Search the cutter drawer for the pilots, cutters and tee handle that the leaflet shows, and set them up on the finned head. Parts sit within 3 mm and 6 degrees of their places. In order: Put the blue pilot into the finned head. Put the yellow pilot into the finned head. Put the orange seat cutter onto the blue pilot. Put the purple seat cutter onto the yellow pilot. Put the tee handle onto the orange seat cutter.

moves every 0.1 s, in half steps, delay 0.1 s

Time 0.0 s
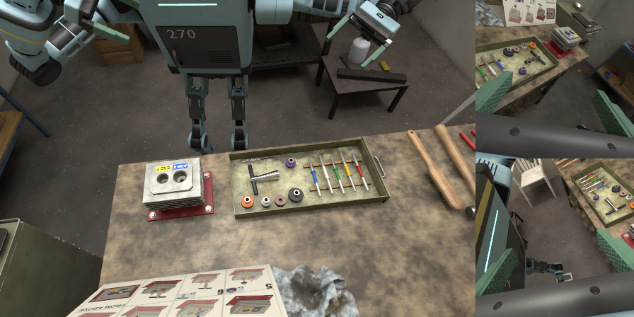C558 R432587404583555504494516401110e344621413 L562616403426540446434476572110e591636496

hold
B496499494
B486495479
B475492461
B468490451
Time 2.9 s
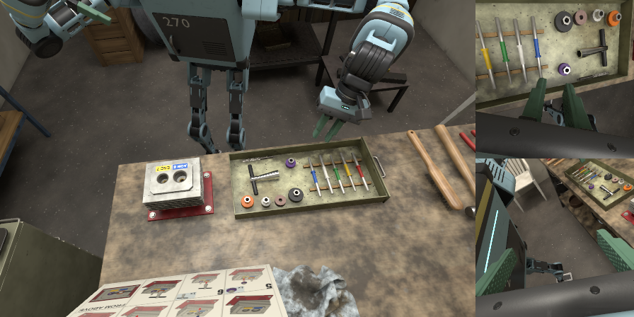C558 R418587425583556491479516404110e332621448 L546648354472595483405476520024e595599437

L500552421537474474500e406454367
L500550426534476474500e393466380
L498544436528480477500e391482397
L498540451523484483500
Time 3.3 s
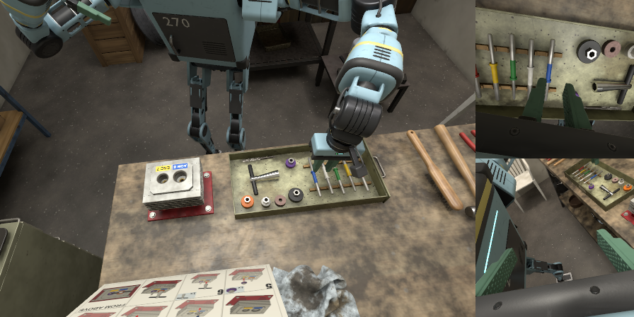C558 R418587425583556491478516404110e332621448 L546659338492599506400492498024e575590409

L498530467514490489500
L499522484506494494500
L500512494
hold
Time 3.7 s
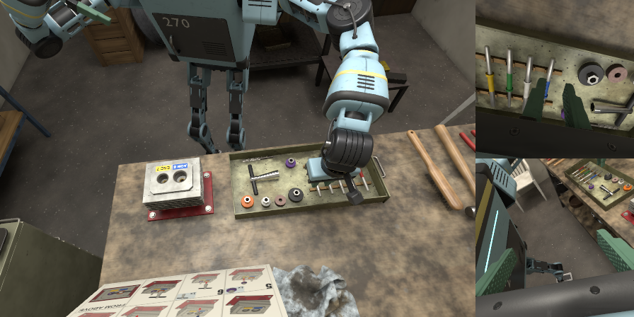C558 R418587425583555491479516404110e332621448 L546665332498599516400500490024e560592397

L501500499500500500500
hold
hold
L501508499
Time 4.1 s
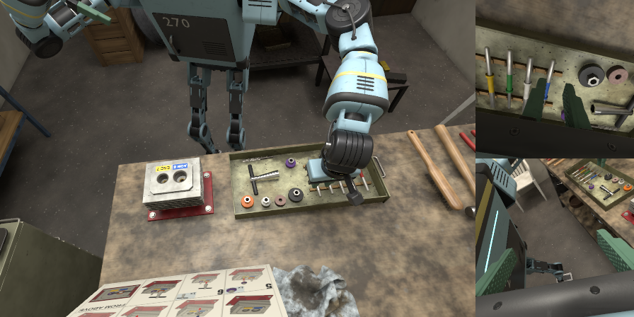C558 R418587425583555491479516404110e332621448 L546666332498599516400500490024e559593397

L504520496
L508536494500502500500
L510546493
L506546494e482516490
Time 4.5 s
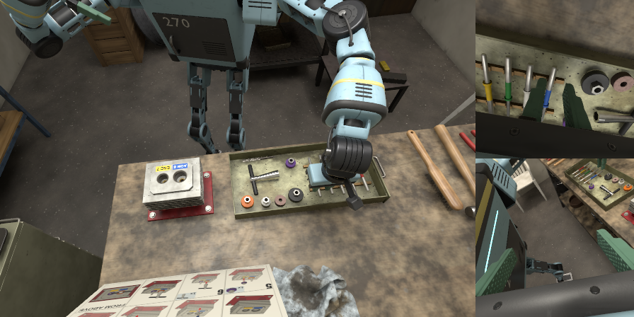C558 R418587425583555491479516404110e332621448 L547671331498599516400500491024e558595396

L504538496
L503526497499500499500
L501518499
hold
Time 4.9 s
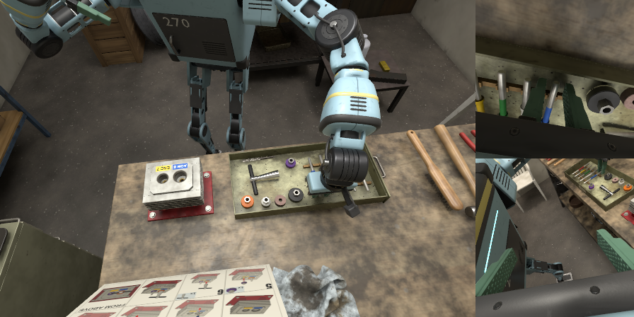C558 R418587425583555491479516404110e332621448 L548678330499599516400500491024e555599394

L500502500
hold
hold
L500500500500500500476
hold
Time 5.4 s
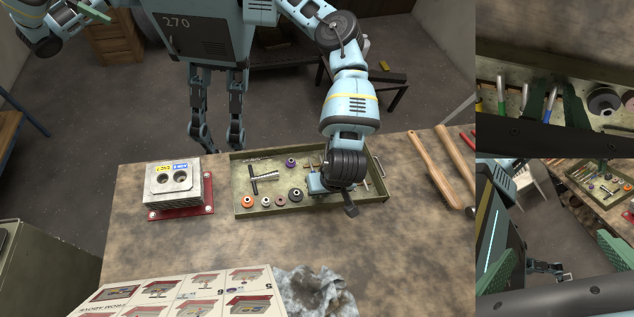C558 R418587425583555491479516404110e332621448 L548679330499599515400500491023e554599394

hold
hold
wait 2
L500494500
L500484500
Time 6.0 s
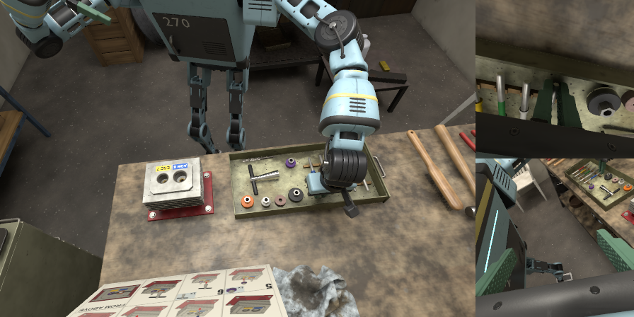C558 R418587425583555491479516404110e332621448 L548679330499599515400500491008e554599394

L496470501500502500500
L489456500499506501500
L472444500493512504500
L452440500489518509500
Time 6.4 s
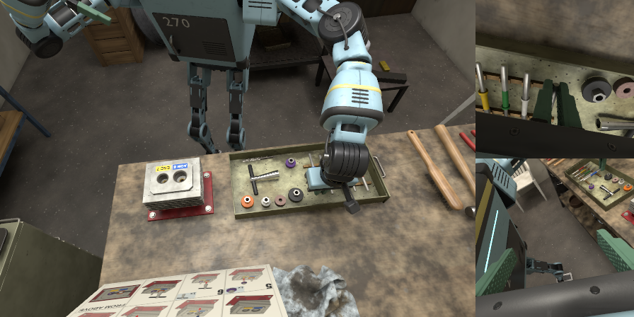C558 R418587425583555491479516404110e332621448 L546672330498599514400499494008e556595395

L431442502484524510500
L414446502480530514500e524470521
L402450502479536516500
L400452502476538516500
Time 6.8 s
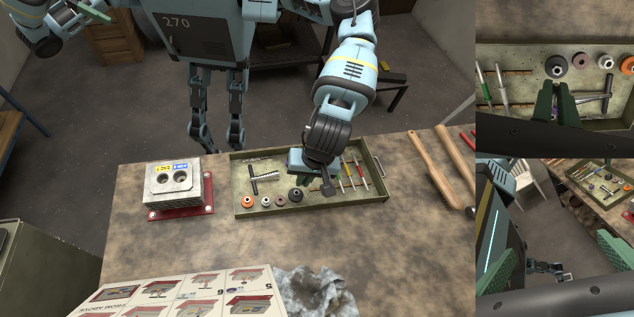C558 R418587425583555491479516404110e332621448 L530659330491600502402491515008e561587399

L397452502476538516500
L397450502475538517500
L395450503475538517500e497490500
L397450505475538517500e496494499
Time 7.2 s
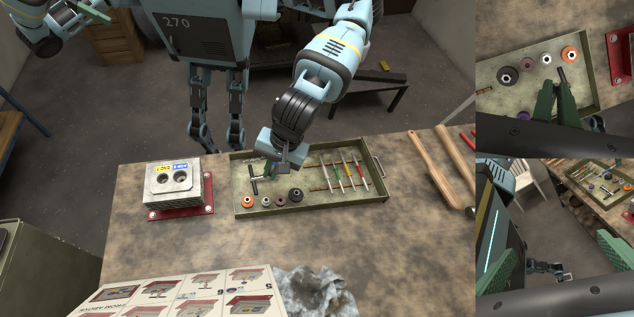C558 R418587425583555491479516404110e332621448 L508649331478597487412486545008e561582401

L397452505476538516500e489494494
L395448503476538516500e484494493
L395452506476538516500
L394448505475538517500
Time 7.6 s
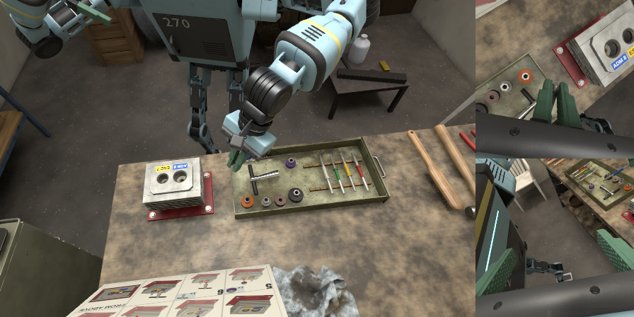C558 R418587425583555491479516404110e332621447 L485638332462590479430487570008e559580399

L397452505475538517500
L401450506477536517500
L412456506480532514500
L429464506483526511500e474506486
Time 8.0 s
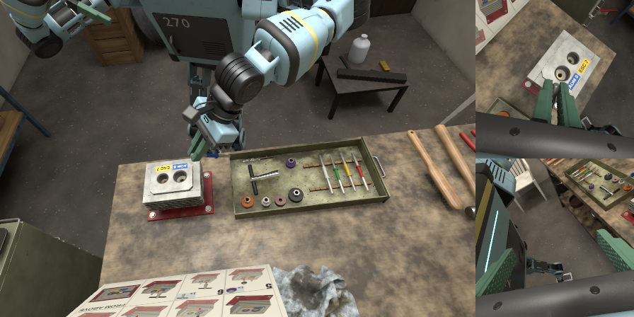C558 R418587425583555491479516404110e332621448 L463628334446581477453494588008e553579396

L451474504486518509500e483510489
L469484503492510506500
L484494501497506503500
hold
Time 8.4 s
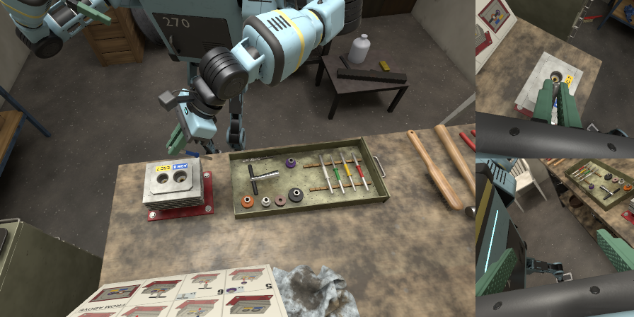C558 R418587425583555491479516404110e332621448 L454623335439576477465500593008e549580394

hold
hold
L500498500496500510500
L497496497490500521500
L496492496483498540500
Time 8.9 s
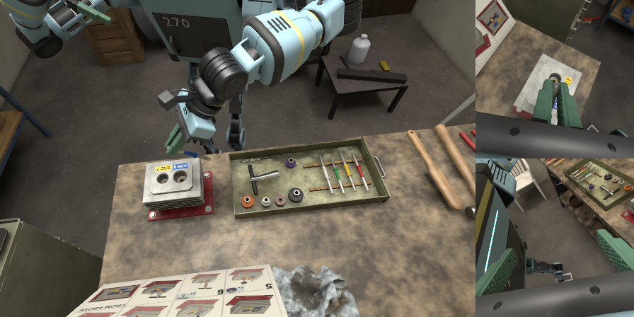C558 R418587425583555491479516404110e332621448 L453623335436574477465500594008e549581394

L493488496479498552500e551542517
L494488497479500552500e545546517
L496488496482500547500e534558511
L497492497485500541500e525566508
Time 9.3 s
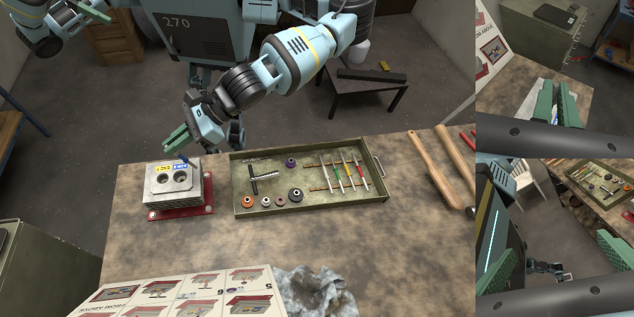C558 R418587425583555491479516404110e332621448 L451620334417545469465501594008e559589397

L499494499487500530500e514548506
L500492500492498520500
L500496500494500514500
L500500500496500510500
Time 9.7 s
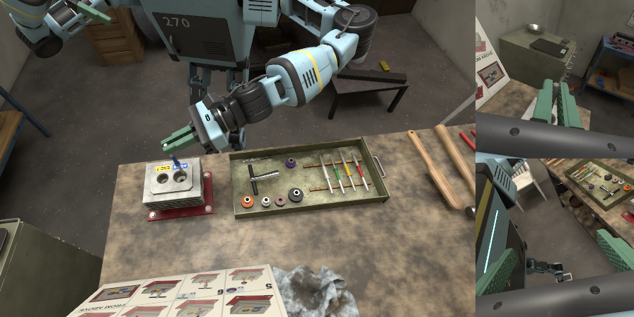C558 R418587425583555491479516404110e332621448 L451618334409522465465500594008e563598399

L500498497496500507500
hold
hold
hold
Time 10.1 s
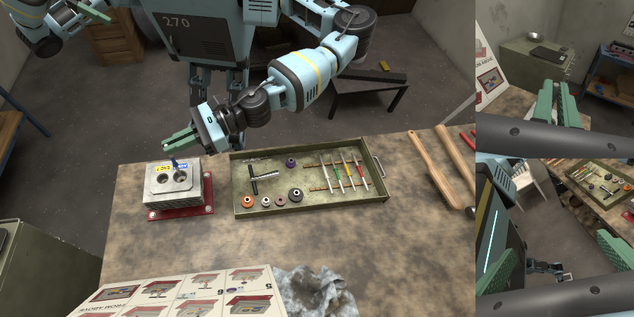C558 R418587425583555491479516404110e332621448 L451618334408516465465501594008e563599399

L499510501
L499524501
L499536501
L499544501
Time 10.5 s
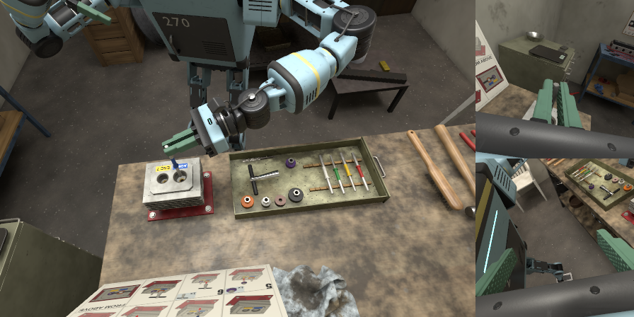C558 R418587425583555491479516404110e332621448 L451621334408516465465501594008e562599398

L500542500
L500536500
L500540500500500497500
L500562500
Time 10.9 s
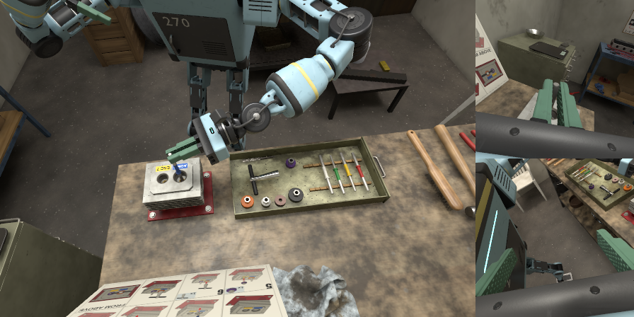C558 R418587425583555491479515404110e332621448 L451628334407514465465501594008e561600397

L503574497504498496500
L506570497
L504556499
L503548500
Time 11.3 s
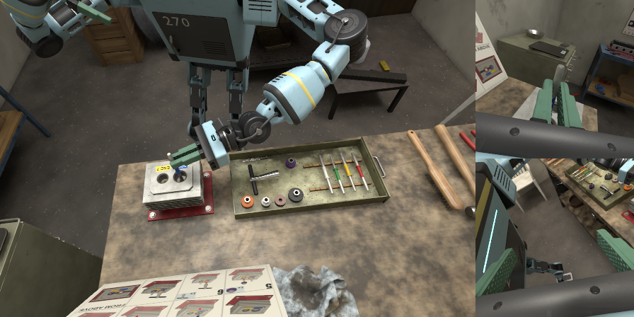C558 R418587425583555491479516404110e332621448 L450635334407512465465501594008e559601396

hold
hold
hold
L504520499
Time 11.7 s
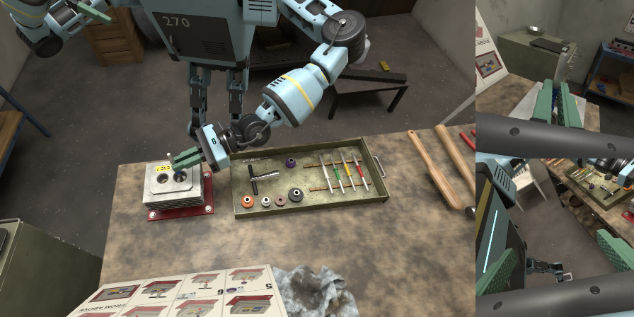C558 R418587425583555491479516404110e332621448 L450637334407513465465501594009e558601396

L504514499
L503504500503502494500
L500494500501506496500
L496488501501512499500
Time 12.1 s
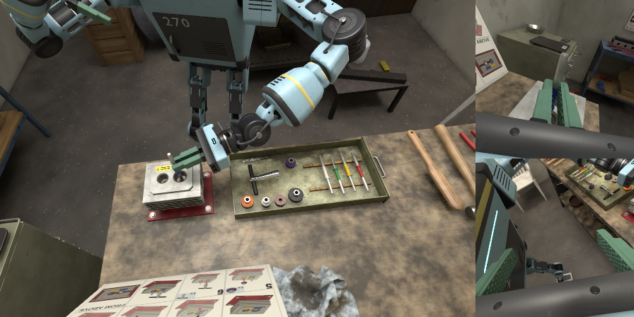C558 R418587425583555491479516404110e332621448 L450638334407515466466501594009e558599396

L493484504500518503500
L496490504500516503500
L497496503499512501500
hold
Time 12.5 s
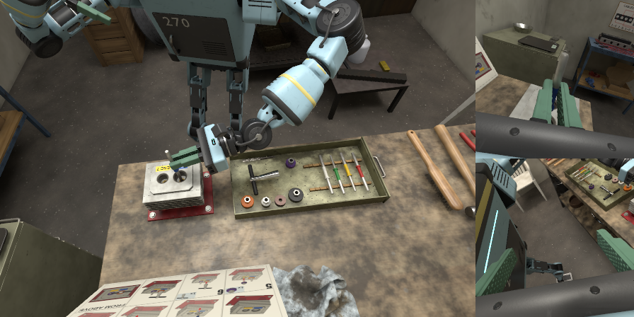C558 R418587425583555491479515404110e332621448 L450635335404514476476500597009e554593394

hold
hold
L500502500501500499500
L500504500
L501508499501500499500
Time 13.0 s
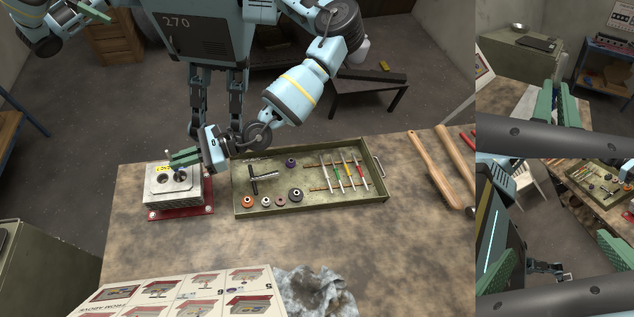C558 R418587425583555491479515404110e332621448 L450635335404515478478500597009e553592393

L503514500
L501516501501500499500
L501514501
L500510500
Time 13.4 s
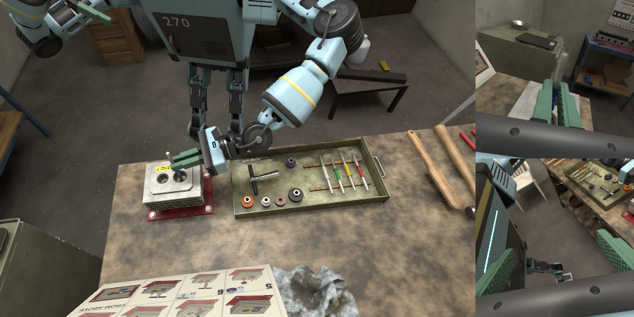C558 R418587425583555491479516404110e332621448 L450638335404516478478500597009e552593393

L500508500
hold
hold
hold
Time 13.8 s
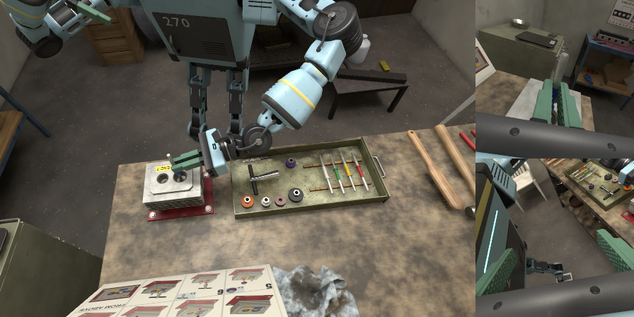C558 R418587425583555491479516404110e332621448 L450639335404516478478500597009e552594393

L500510500
L501520501
L501532501
L501538501
L500538500
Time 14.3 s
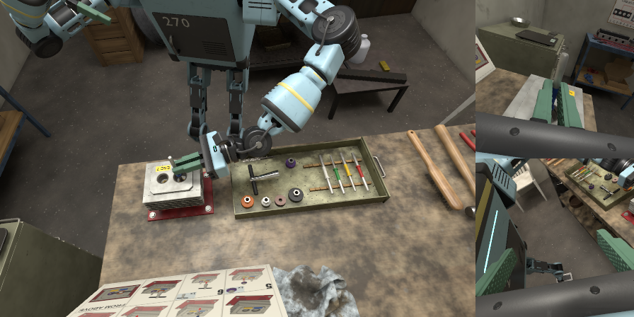C558 R418587425583555491479516404110e332621448 L450643335404516478478500598009e552597393

L500530500
L500520500
L500512500
L499504501
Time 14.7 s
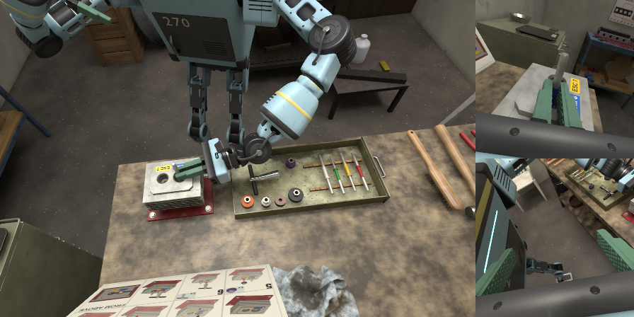C558 R418587425583555491479516404110e332621448 L450649335404515478478500597009e550601392

hold
hold
L499502501501500499510
L500502500501500499508
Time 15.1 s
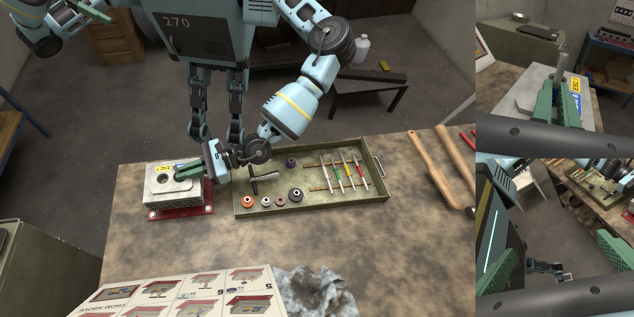C558 R418587425583555491479516404110e332621448 L450650335404515478478500597009e550601392

L500500500
hold
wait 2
L503494500500500500504
L507486501500500500505
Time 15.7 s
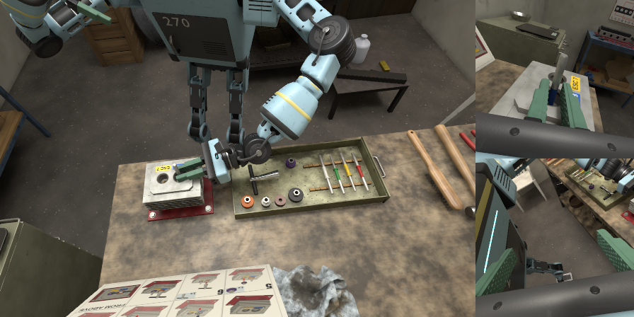C558 R418587425583555491479516404110e332621448 L450650335404516478478499597017e550601392

L516472504
L525456506
L535438507e530448518
L542428508
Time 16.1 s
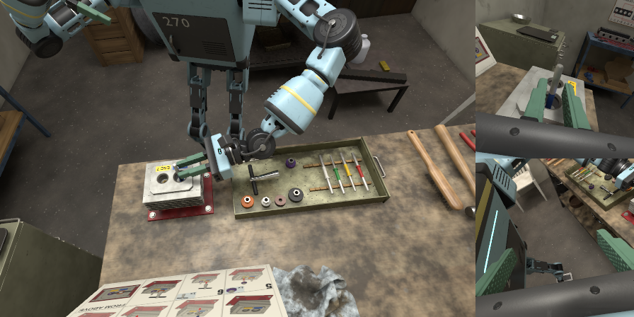C558 R418587425583555491479516404110e332621448 L453644336404516478478499597022e554597394

L544426510500500500503
L541434510
L530450507
L517470503
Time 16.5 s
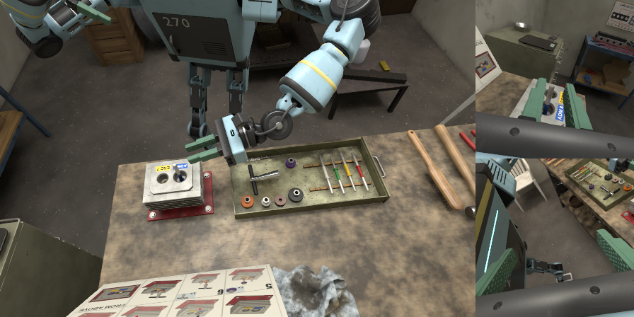C558 R418587425583555491479516404110e332621448 L462629338404516478477499597025e562586400

L507486501
hold
hold
hold
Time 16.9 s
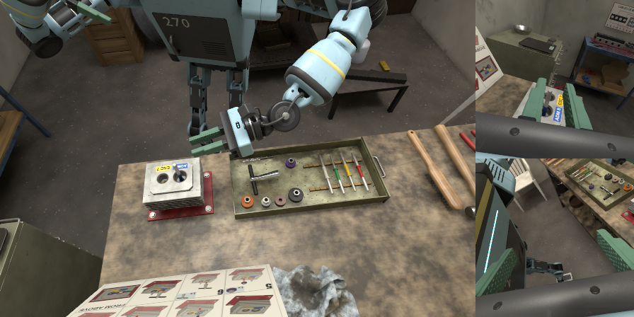C558 R418587425583555491479516404110e332621448 L465625338404516478477499597025e564583402

hold
L501500501497502500500
L504500504496502499500
L509498506493504499500
L513496510490506496500
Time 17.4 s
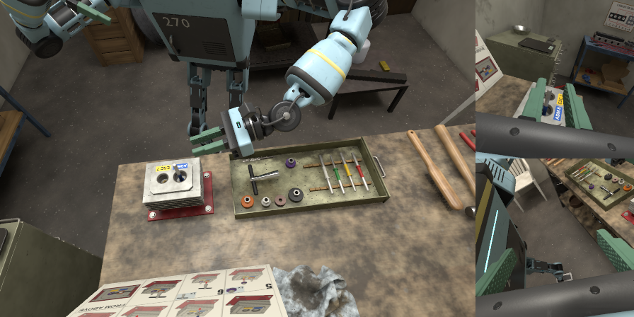C558 R418587425583555491479516404110e332621448 L465625339404516479479502598025e564583402

L516496513487506496500
L517494517484508496500e521504515
L523496520482510493500e524510515
L526496523480512492500e526508520
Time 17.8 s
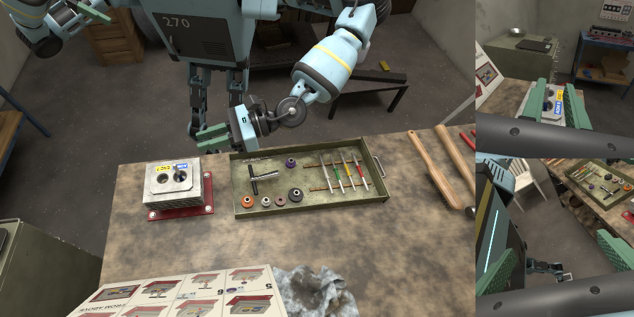C558 R418587425583555491479516404110e332621448 L469624342403517482484513598025e567583404

L527498527477512492500
L531496528473514490500
L534508531473516487500e527508524
L537504531470516487500e531510528
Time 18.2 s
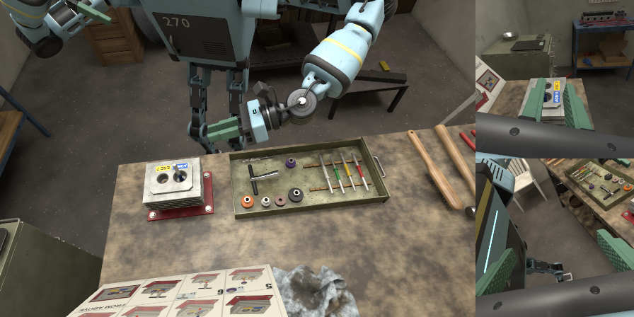C558 R418587425583555491479516404110e332621448 L475624347403521488495531595025e573584409

L541508532469516486500e533510532
L544510535467518485500e530510535
L545516537467518482500e533514535
L548518534466518480500e533514538
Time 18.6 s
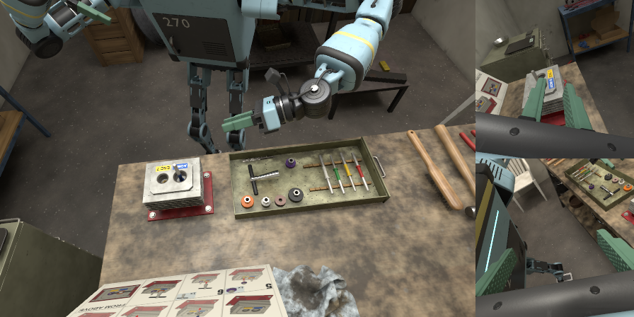C558 R418587425583555491479516404110e332621448 L484626355405529494511553584025e580586415

L551524534465518479500e531518539
L554526531463518478500e530520541
L557532528463518475500e530522544
L560534525465516473500e527524544
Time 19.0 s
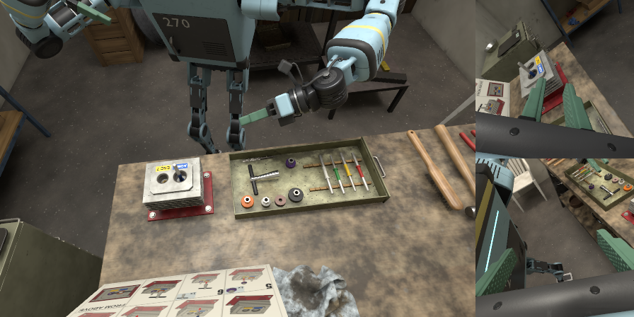C558 R418587425583555491479516404110e332621448 L496631361410543496530570564025e587590424

L559536522463516472500e527528544
L562538517463514469500
L564540512465512468500
L565536508465512468500
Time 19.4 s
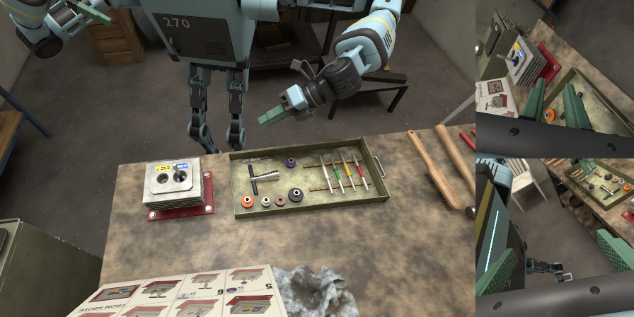C558 R418587425583555491479516404110e332621448 L509639365420559491552576539025e593596434

L566536504465510468500
L568536500466508466500
L569534495469506466500
L569528493470504465500
